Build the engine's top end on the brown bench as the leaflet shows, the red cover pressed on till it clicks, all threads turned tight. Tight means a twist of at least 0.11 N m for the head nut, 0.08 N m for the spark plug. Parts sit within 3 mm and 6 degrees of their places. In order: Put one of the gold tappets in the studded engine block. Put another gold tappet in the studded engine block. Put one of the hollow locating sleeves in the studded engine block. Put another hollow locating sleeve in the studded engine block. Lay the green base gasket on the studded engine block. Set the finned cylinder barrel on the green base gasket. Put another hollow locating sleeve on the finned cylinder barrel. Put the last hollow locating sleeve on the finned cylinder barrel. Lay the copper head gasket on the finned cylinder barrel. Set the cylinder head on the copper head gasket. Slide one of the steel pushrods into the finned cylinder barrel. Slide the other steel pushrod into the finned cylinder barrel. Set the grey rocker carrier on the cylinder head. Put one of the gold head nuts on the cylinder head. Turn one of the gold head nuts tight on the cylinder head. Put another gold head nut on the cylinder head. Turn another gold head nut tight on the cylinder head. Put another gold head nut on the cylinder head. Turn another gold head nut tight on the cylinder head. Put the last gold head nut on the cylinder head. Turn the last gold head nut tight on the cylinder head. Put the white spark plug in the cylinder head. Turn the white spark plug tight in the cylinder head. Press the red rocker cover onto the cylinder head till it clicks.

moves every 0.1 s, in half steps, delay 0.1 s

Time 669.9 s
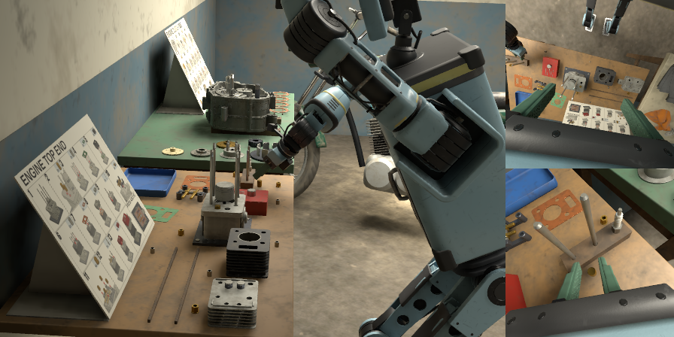C520 R511691766440574529544500590029e596606787 L526569654500600500493500400110e532550586

hold
R500500500
R500500500500500500470
hold
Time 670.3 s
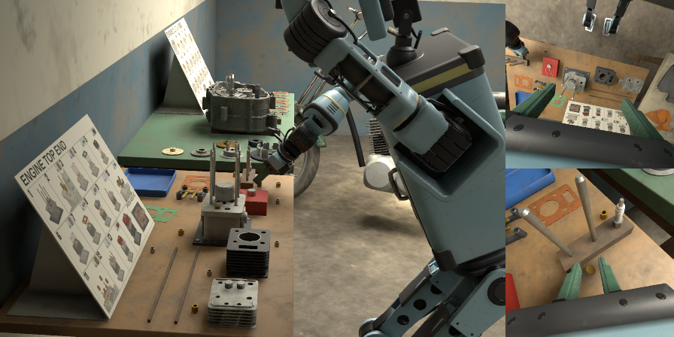C520 R511692766440574529544500590028e595607787 L526569654500600500493500400110e532550586

hold
hold
hold
hold
R497466493
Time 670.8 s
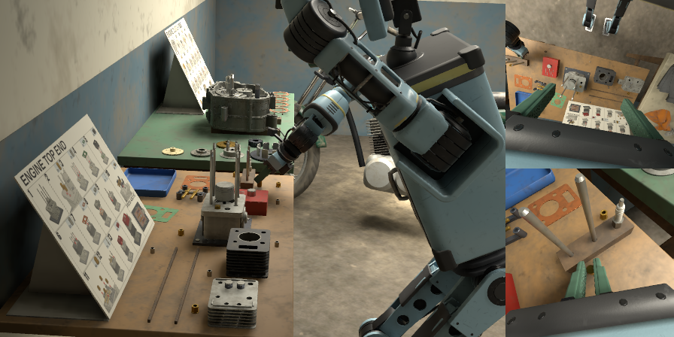C520 R511692766440574529544500590013e595607787 L526569654500600500493500400110e532550586

R493436481
R486432458500502500500
R478440436
R468446426501502497500
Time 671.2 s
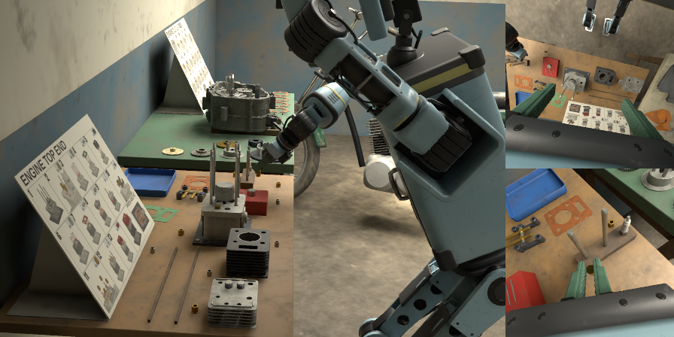C520 R508678757440574530545500589013e594605787 L526568654500600500493500400110e532550586

R464450426499500496500
R460452427499500496500
R456452429499498496500
R454452429498498494500
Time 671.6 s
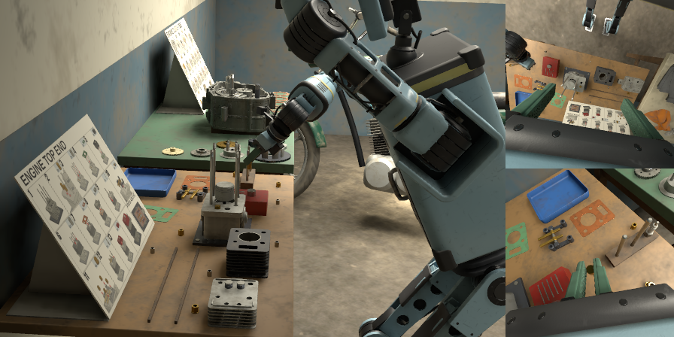C520 R499667740442576529545500590013e577602783 L526569654500600500493500400110e532550586

R454452429496498495500
R454454429496498495500
R454454428496498495500
R454454428498498494500
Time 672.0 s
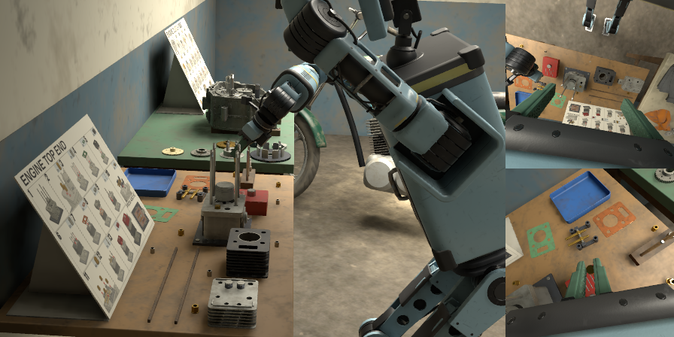C520 R489657724445579526543501590013e560597774 L526569654500600500493500400110e532550586

R454454429499498496500
R454454429499498496500e437468445
R454454429497498497500
R454452429496498495500
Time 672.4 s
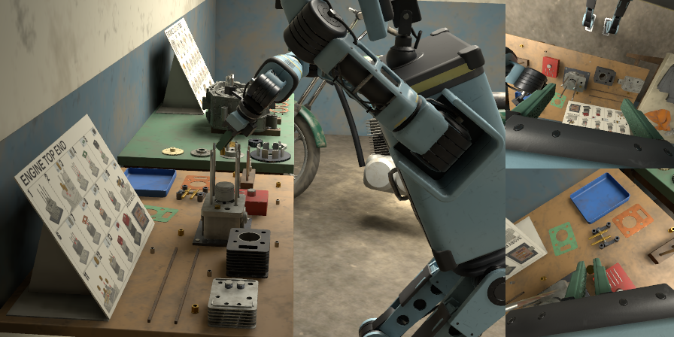C520 R479647708447582524542501591013e545591762 L526569654500600500493500400110e532550586

R454454429498496494500
R456458427499496496500
R459464424
R465474417500496500500e457484426
